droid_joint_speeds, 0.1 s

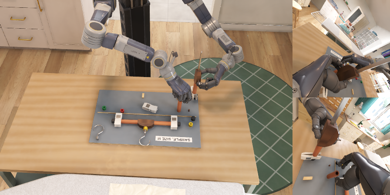R joints 20 95 -111 79 81 -37 28, 576 -23 112, 1 0 -100, 77 64 0, 34, tips 15 22 124, 24 71 126, 6 71 126, -10 40 66, -22 39 60. L joints 48 39 -54 73 101 -70 20, 537 83 163, -28 -94 -17, -94 24 25, 34, tips 15 -22 124, 24 -72 125, 6 -70 125, -10 -43 56, -22 -42 51. Torso joints 587. Base. Camera 1444 -514 1266, -61 22 -76, 34 94 0

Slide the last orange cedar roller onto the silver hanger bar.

[-0.01, -0.04, -0.02, -0.02, -0.04, 0.02, 0.02, 0.64, 0.000, 0.000, 0.000, 0.000, 0.000, 0.000, 0.000, 0.000, 0.000, 0.000, 0.000, 0.000, 0.000, 0.000, 0.000, 0.00, 0.00, 0.00, 0.00, 0.00, 0.00, 0.00, 0.80, 0.000, 0.000, 0.000, 0.000, 0.000, 0.000, 0.000, 0.000, 0.000, 0.000, 0.000, 0.000, 0.000, 0.000, 0.000, 0.000, 0.000, 0.000, 0.00]
